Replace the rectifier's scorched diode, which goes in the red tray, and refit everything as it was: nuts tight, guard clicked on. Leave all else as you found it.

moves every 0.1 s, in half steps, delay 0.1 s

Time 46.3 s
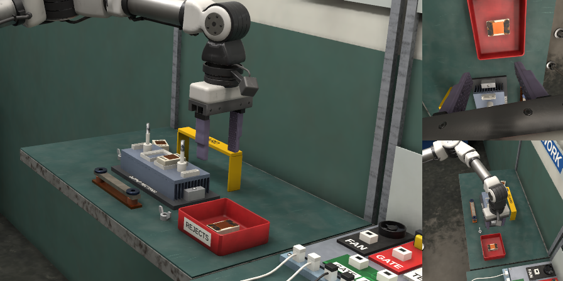C518 R508599552501600500429500430065e429538595

R466506613500466500500
R466506613499466502500
R467506614501466503500
R467508611502468501500
R467506611500468500500
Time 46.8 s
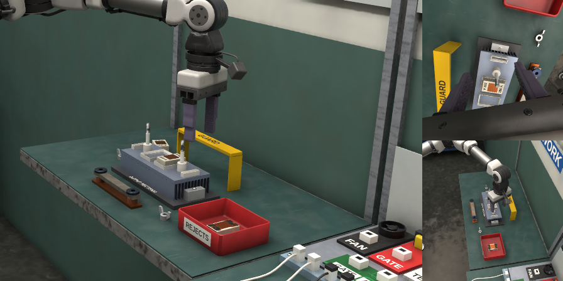C518 R500600581500600500453500412065e414537607

R467506611500466500500
R466506613500466500500
R467508611502468501500
R466506613500468500500
R467506611500466500500
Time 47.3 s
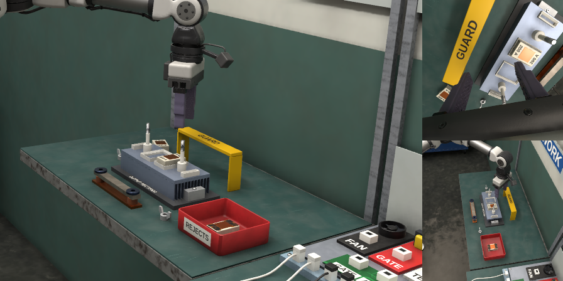C518 R491602609500600500480500402065e401538615

R466506613500466500500
R467508611502466501500
R467512611502466501500
R469522606502466501500
R472546592500472500500
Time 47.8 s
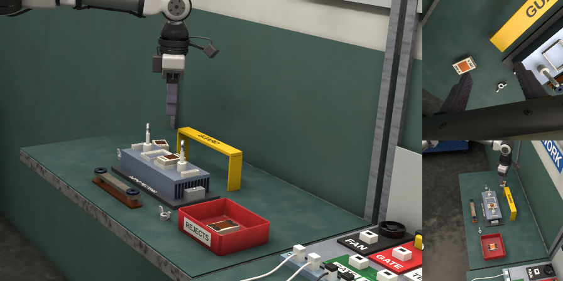C518 R483604637500600500509500400065e395541618

R478568572501478498500
R485586546
R494584524
R499556506502500501500
R502522501
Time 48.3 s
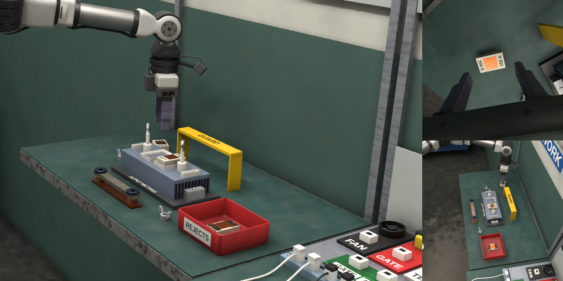C518 R478620653500600500525499403065e395551620

hold
hold
hold
R497518501
R496534503
R495538502500498500500
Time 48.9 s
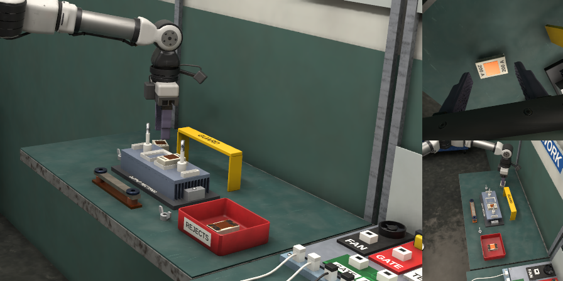C518 R478624653500600500525500403065e395553620

R499526502
R500514500
hold
hold
hold
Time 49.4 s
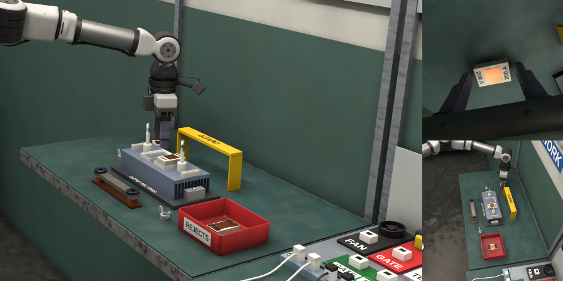C518 R478630654500600500526500403065e395556620

R500498500500500500460
R500500500500500500460
R500500500500500500460
hold
R500500500500500500460
R500500500500500500490
R500500500500500500490
R500500500500500500490
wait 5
R500464496
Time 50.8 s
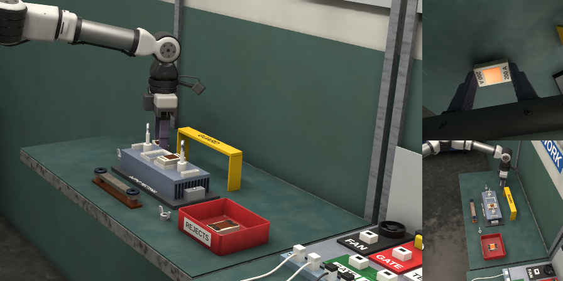C518 R478630654500600500526500403049e395556620

R500428491
R501408480500504500500
R500418470500508500500
R502438462498520499500
R500456462497532501500
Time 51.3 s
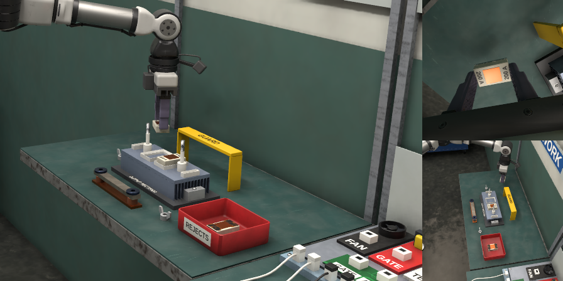C518 R478615650500600501523500403049e393547620

R500468457499540502500
R503472452500540500500
R501474446500540500500
R503478443500540500500
R502482440500540500500
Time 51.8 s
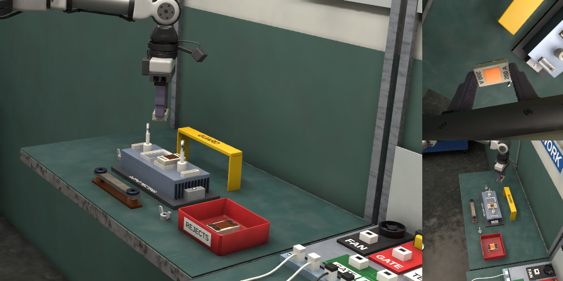C518 R478606639500600500492500400049e390542620

R502482440498540499500
R502480440498540499500
R502480440500540500500
R503482438500540500500
R502484440499540502500
